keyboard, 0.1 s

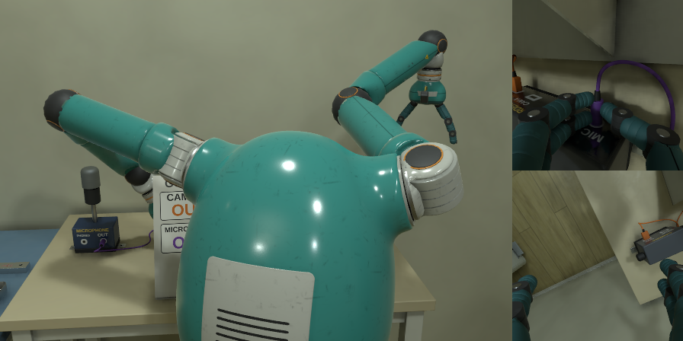R 437 344 1338, 0 100 0, -94 0 34, 126, tips 0 -75 146, 12 74 147, -12 74 147. L -199 641 1352, 53 85 3, -85 53 -4, 6, tips 0 11 145, 12 -12 146, -12 -12 146. Base. Camera 687, 0 31 95, 100 1 0

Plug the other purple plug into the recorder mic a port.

L> s2 x6
